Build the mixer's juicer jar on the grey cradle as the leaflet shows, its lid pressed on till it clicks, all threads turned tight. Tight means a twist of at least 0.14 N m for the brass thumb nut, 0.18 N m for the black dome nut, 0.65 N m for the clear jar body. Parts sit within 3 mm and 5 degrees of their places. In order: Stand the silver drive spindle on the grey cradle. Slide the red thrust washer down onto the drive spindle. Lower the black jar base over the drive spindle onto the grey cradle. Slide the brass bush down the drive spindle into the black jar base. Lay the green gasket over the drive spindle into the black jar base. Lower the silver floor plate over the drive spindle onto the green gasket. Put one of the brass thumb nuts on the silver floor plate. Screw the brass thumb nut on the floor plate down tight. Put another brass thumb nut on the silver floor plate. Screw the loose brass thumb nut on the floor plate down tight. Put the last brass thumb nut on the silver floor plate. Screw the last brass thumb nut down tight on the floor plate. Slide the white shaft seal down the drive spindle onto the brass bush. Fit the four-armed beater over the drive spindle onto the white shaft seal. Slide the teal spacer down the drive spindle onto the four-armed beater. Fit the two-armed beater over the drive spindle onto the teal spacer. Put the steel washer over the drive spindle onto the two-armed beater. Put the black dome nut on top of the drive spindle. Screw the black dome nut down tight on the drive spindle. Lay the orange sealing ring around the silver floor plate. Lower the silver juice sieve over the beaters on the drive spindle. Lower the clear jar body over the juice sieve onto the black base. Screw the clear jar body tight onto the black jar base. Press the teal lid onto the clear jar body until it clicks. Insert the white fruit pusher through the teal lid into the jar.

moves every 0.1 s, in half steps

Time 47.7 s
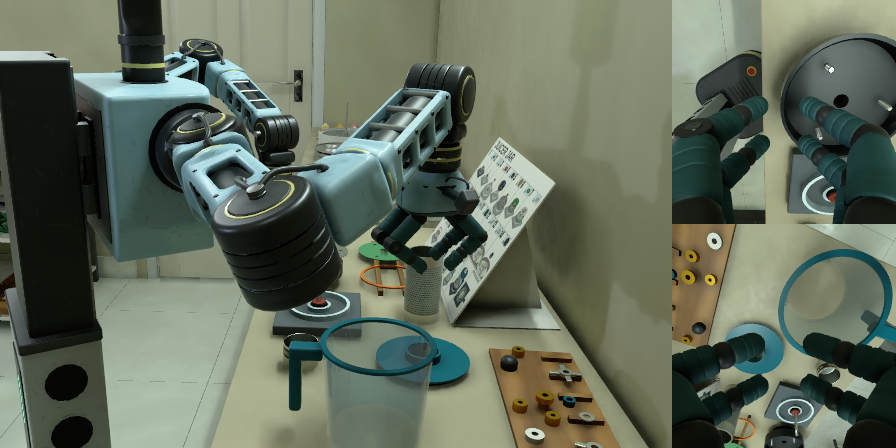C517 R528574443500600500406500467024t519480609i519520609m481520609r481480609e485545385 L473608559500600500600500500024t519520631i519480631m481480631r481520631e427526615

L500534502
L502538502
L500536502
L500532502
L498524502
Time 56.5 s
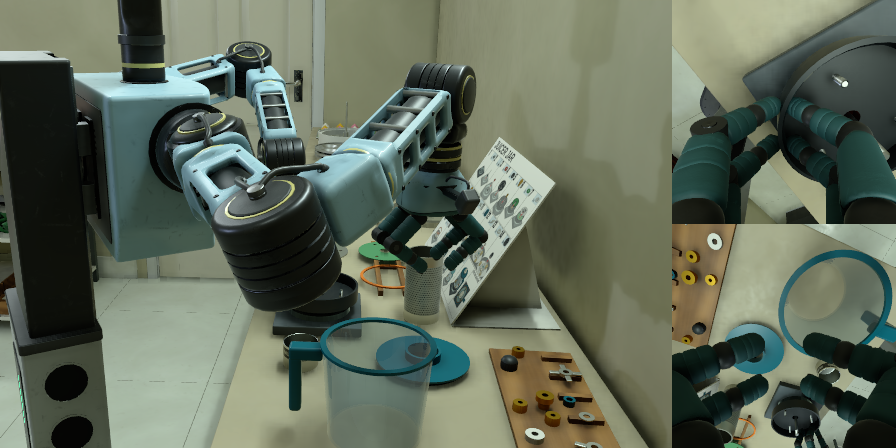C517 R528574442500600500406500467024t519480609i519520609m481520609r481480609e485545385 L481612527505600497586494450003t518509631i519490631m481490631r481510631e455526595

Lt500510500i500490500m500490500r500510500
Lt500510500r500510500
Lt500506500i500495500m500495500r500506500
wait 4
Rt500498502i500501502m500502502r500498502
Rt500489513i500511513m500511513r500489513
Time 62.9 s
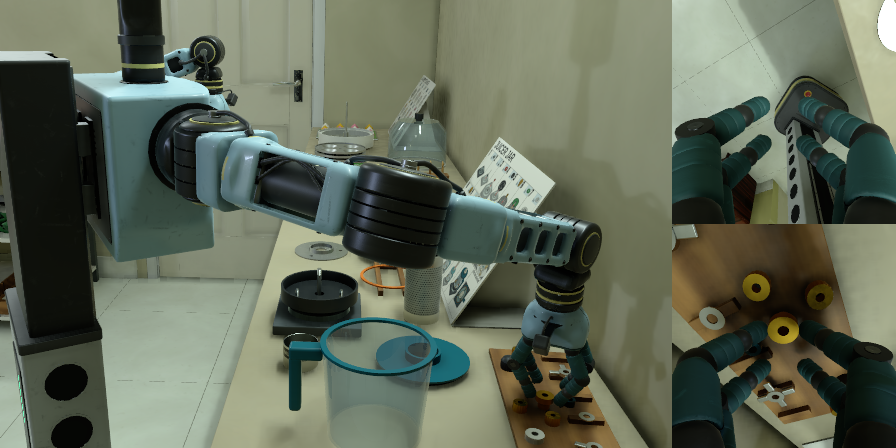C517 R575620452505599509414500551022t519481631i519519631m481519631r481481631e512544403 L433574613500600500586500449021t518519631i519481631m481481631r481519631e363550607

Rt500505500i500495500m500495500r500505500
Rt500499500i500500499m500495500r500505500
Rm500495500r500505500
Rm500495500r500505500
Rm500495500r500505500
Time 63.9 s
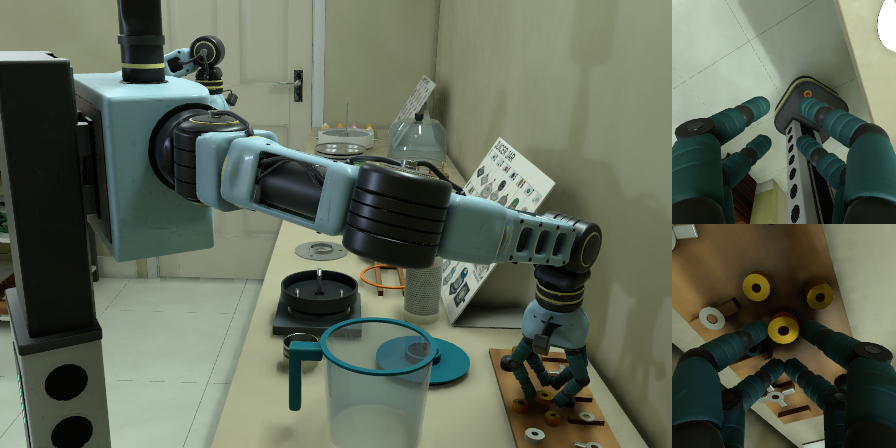C517 R575620452505599509414500551022t519481631i519519631m481507631r481493631e512544403 L433574613500600500586500449021t518519631i519481631m481481631r481519631e363550607

Rt500505500i500494500m500497500r500503500
Rt500502499i500496499m500495498r500505498
Rt500506498i500490496m500490495r500511495
Rt500510496i500484493m500484491r500517491
Ri500484493m500484491
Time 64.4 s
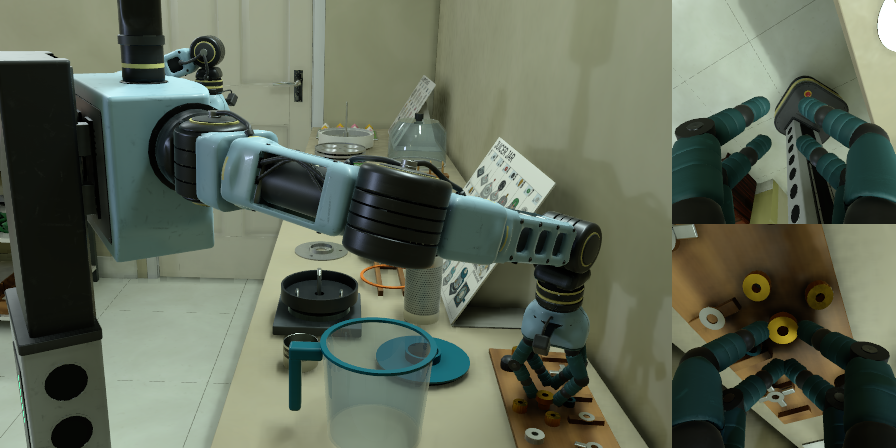C517 R575620452505599509414500551018t519482631i519517631m481505631r481494631e512544403 L433574613500600500586500449021t518519631i519481631m481481631r481519631e363550607

R498498500t500510496m500484492r500517491
R498492500t500507498i500490496m500489495r500512494
R498484500t500504499i500494498m500493497r500508496
R498474500
R498468500
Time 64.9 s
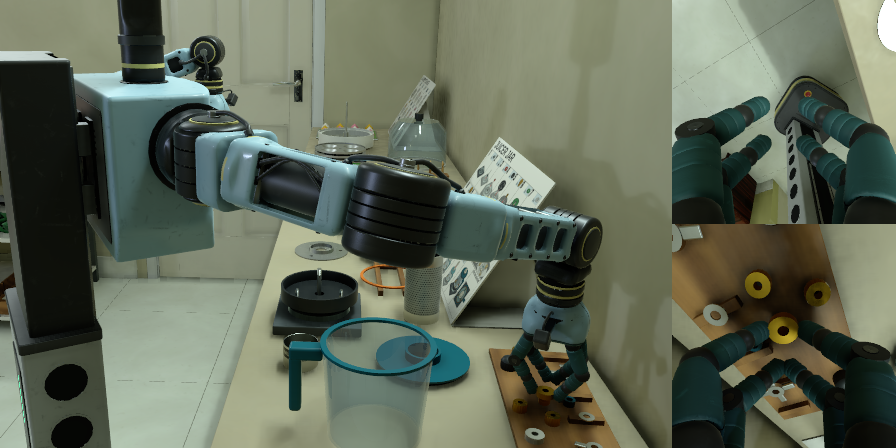C517 R575617452505599509414500551019t519482631i519517631m481506631r481494631e512544403 L433574613500600500586500449021t518519631i519481631m481481631r481519631e363550607

R498468500
R498474500
R498482500
hold
hold
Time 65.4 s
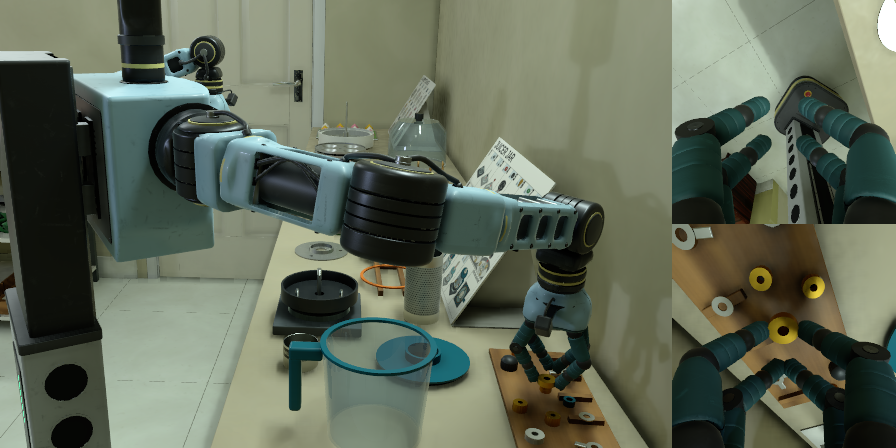C517 R575613452505599509414500551019t519482631i519517631m481506631r481494631e511543402 L433574613500600500586500449021t518519631i519481631m481481631r481519631e363550607

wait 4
R500498498
hold
hold
hold
R496482499
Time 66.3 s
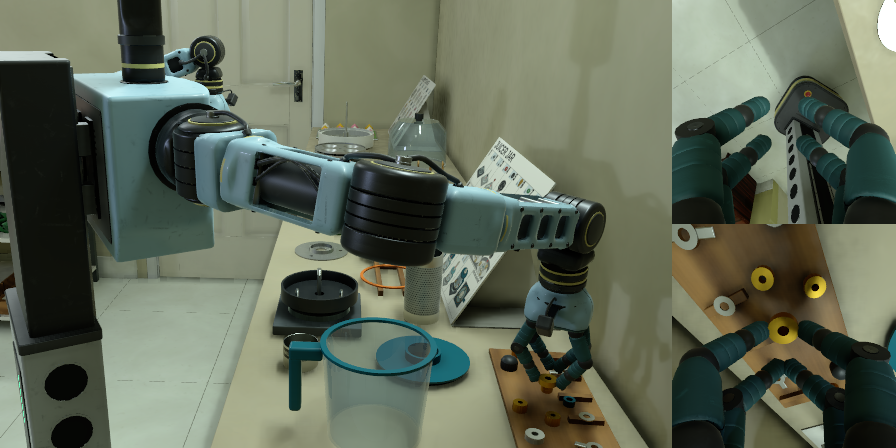C517 R575613451505599509414500551019t519482631i519517631m481506631r481494631e511543402 L433574613500600500586500449021t518519631i519481631m481481631r481519631e363550607

R496462501
R489436506500496500500
R481418514500490500500
R461416530500480500500i500492497m500491496r500509496
R441422547500470500500t500506498i500490497m500490495r500511495
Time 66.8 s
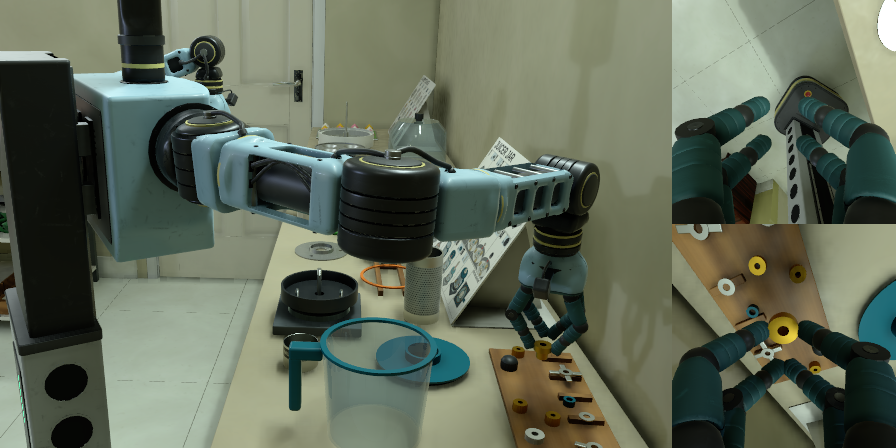C517 R571600455505599509411500545019t519482631i519517631m481506631r481494631e510541401 L433574613500600500586500449021t518519631i519481631m481481631r481519631e363550607

R419444564500458502500t500507497i500489496m500488494r500512494
R404466578498450502500t500508497i500487495m500486493r500514493
R394482586498444502500t500509497i500486494m500485492r500515492
R389490587500442502500t500510497i500484494m500484492r500517492
R389494589500440502500e515490517
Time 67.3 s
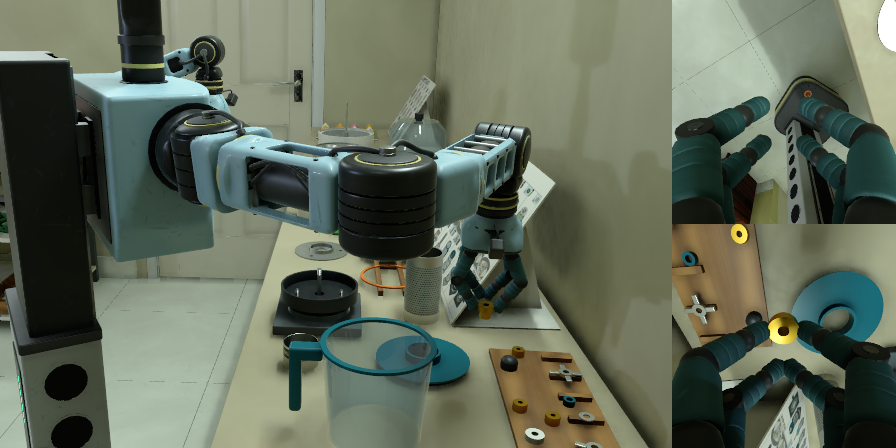C517 R552594470502600509401501512017t519483630i519517631m481505631r481495631e510540400 L433574613500600500586500449021t518519631i519481631m481481631r481519631e363550607

R387494588500440502500
R387494588500440502500
R387496590500440502500
R387496590502440502500
R387496590502442502500
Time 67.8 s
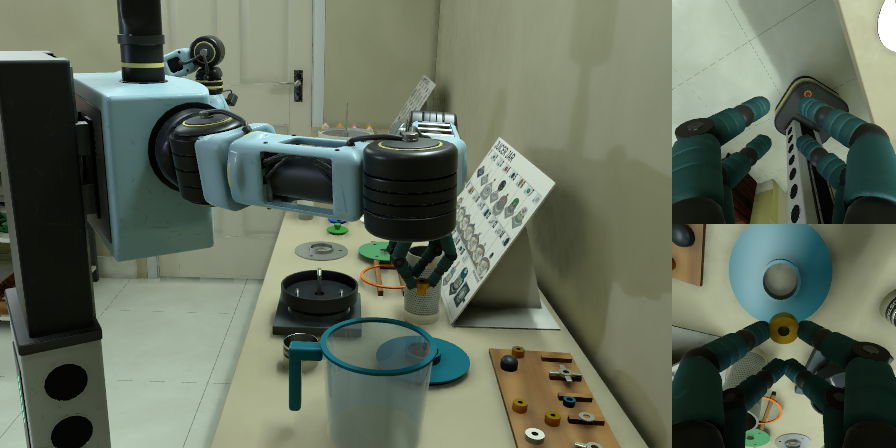C517 R530593489498600508404501471017t519483630i519517631m481506631r481495631e516538408 L433574613500600500586500449021t518519631i519481631m481481631r481519631e363549607

R387496588502442500500e547480577
R387496588502442500500e548482590
R387496588500440500500e548478600
R387496588500440502500
R389496587500442502500
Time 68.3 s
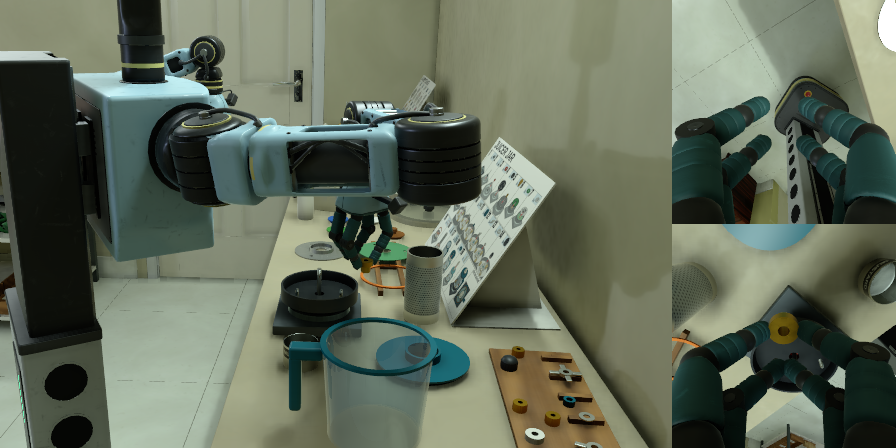C517 R508592507496600506424501435017t519483630i519517631m481506631r481495631e526534426 L432574613500600500586500449021t518519631i519481631m481481631r481519631e363550607

R394496584502444502500
R404498574502450502500
R420500561502458500500
R442510543502470500500
R462522525502482500500
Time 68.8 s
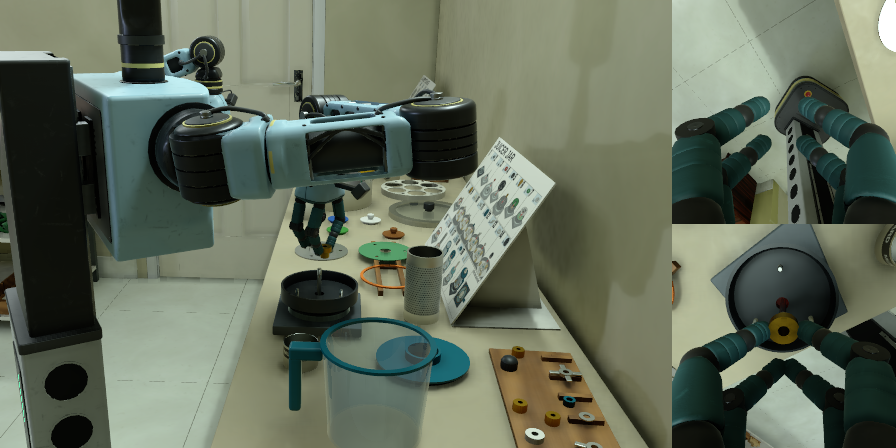C517 R492592519494600504445500416017t519483630i519517631m481506631r481495631e529533448 L432574613500600500586500449021t518519631i519481631m481481631r481519631e363550607

R481526512
R491522504
Rt500506498i500489496m500488494r500512494
R498506498t500503500i500493498m500492497r500508497
Rt500503499
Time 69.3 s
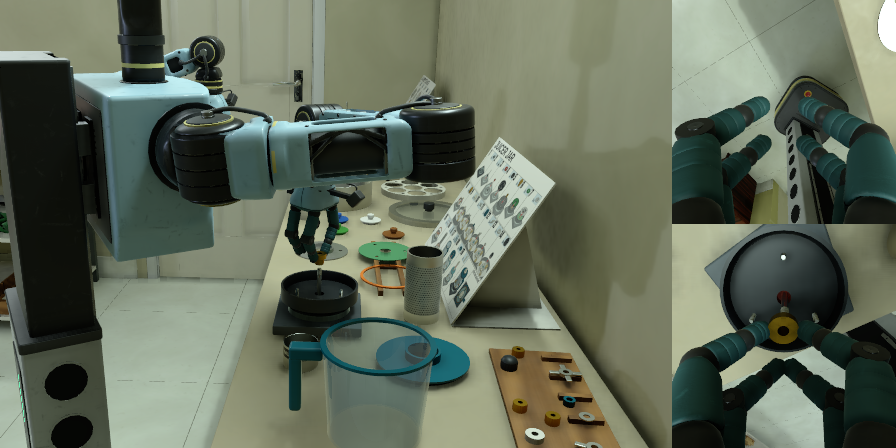C517 R490596521493600505448500414019t519482631i519517631m481506631r481494632e530535452 L432574613500600500586500449021t518519631i519481631m481481631r481519631e363550607

Rr500508496
L498498498
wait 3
R499500496
hold
hold
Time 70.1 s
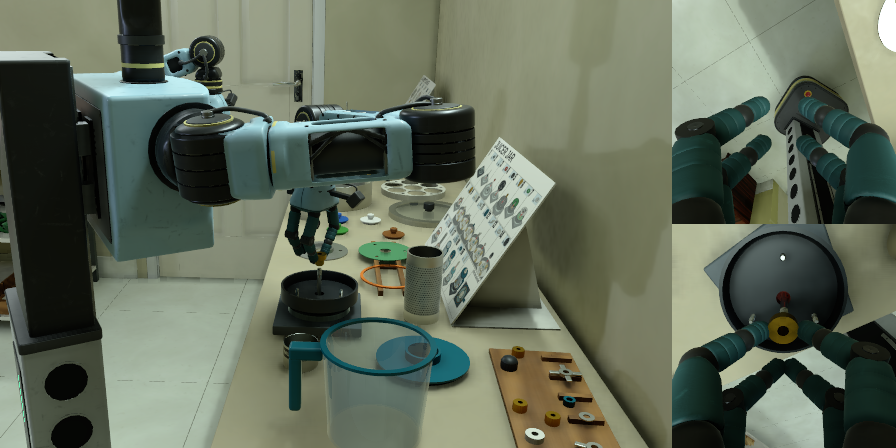C517 R490596521493600505448501414019t519482631i519517631m481506631r481494631e530535451 L432574613500600500586500449021t518519631i519481631m481481631r481519631e362550607

hold
R499504496
R498510498498498500500
R498516498
R500516498
hold
